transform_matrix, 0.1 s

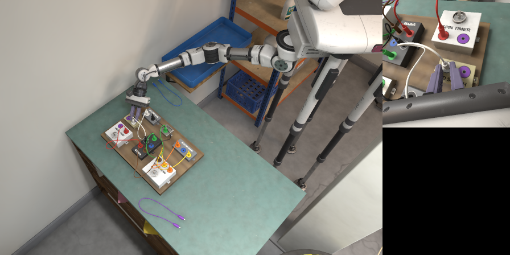R 951 109 61, 25 67 -70, 94 -35 0, 16. Base. Camera 741 1018 1385, -5 -54 -84, -100 5 2
matrix: 0.244 0.936 0.252 0.951 0.652 -0.351 0.672 0.109 0.718 0.000 -0.696 0.061; gripper: 0.016
base: 0.000 0.000 0.000

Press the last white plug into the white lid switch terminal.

matrix: 0.244 0.936 0.252 0.952 0.651 -0.351 0.673 0.109 0.719 0.000 -0.696 0.061; gripper: 0.024
